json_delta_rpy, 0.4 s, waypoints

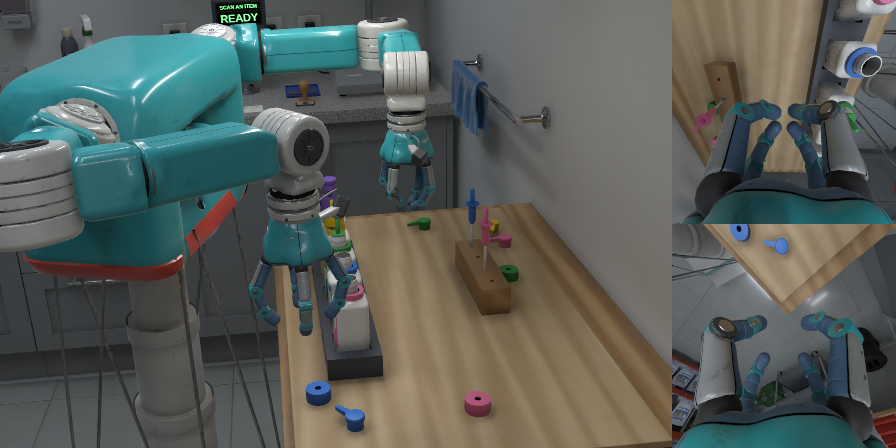R 356 -349 240, 1 0 -100, 36 -93 0, 53, tips 0 -33 123, 33 0 123, 0 33 123, -33 0 123. L 426 69 221, 0 -1 -100, -42 -91 1, 15, tips 0 15 121, 13 0 120, 0 -13 120, -14 0 119. Base. Camera 610 -1228 730, -21 90 -38, 98 21 -5

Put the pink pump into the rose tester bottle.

{"right": {"position": {"x": 0.1, "y": 0.0, "z": 0.0}, "grip": 0.43, "thumb": {"thumb_x": 0.0, "thumb_y": 0.4, "thumb_z": 0.0}, "index": {"index_x": 0.3, "index_y": 0.0, "index_z": 0.1}, "middle": {"middle_x": 0.0, "middle_y": -0.3, "middle_z": 0.1}, "ring": {"ring_x": 0.2, "ring_y": 0.0, "ring_z": 0.1}}, "left": {"position": {"x": 120.8, "y": 102.5, "z": -19.5}, "rotation": {"roll": 0.4, "pitch": -0.5, "yaw": 0.0}, "grip": 0.21, "thumb": {"thumb_x": 0.0, "thumb_y": 4.6, "thumb_z": 3.0}, "index": {"index_x": 6.8, "index_y": 0.0, "index_z": 3.5}, "middle": {"middle_x": 0.0, "middle_y": -6.8, "middle_z": 3.8}, "ring": {"ring_x": -6.1, "ring_y": 0.0, "ring_z": 3.8}}}
